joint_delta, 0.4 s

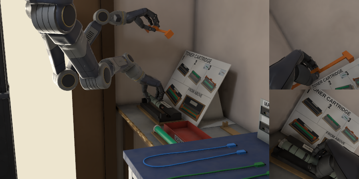R joints -45 46 -12 39 -31 -55 70, 553 215 83, 16 13 -98, 99 -1 16, 20, tips 16 30 124, 21 64 126, 4 65 125, -13 64 122, -28 61 109. L joints 14 20 -5 122 16 -56 -5, 561 219 406, 76 -9 -64, -64 0 -76, 7, tips 15 -36 124, 21 -57 126, 4 -58 125, -13 -59 121, -28 -54 109. Torso joints 673. Base. Camera -38 -1297 557, 30 92 -26, 95 -32 -1

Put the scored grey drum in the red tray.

R564351463734389499500485t500509498i500494498m500497499r500499500l500500500 L500500500500499500500493t501483494i499512495m500504498r500502500l500500500 B500500500
